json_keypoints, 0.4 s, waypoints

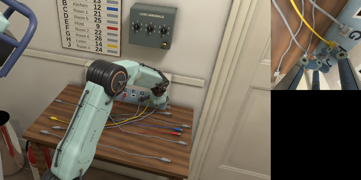R 599 -202 64, 48 -1 -88, 88 2 48, 35, tips 0 26 111, 22 13 146, -22 12 146. Base. Camera -409 -289 843, 80 17 -57, 24 -97 6
{"arm": {"points": [541.7, -201.7, 169.0, 575.3, -203.0, 50.6, 623.3, -201.7, 76.8], "thumb": [0.0, 25.6, 111.0], "index": [22.0, 12.8, 146.3], "middle": [-21.7, 12.4, 146.3]}, "base": [0.0, 0.0, 0.000]}

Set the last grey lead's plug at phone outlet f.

{"arm": {"points": [459.4, -189.4, 214.9, 490.2, -201.3, 96.3, 536.0, -215.8, 122.3], "index": [21.6, 12.6, 145.6], "middle": [-21.2, 12.7, 146.1]}, "base": [0.1, 0.0, 0.000]}
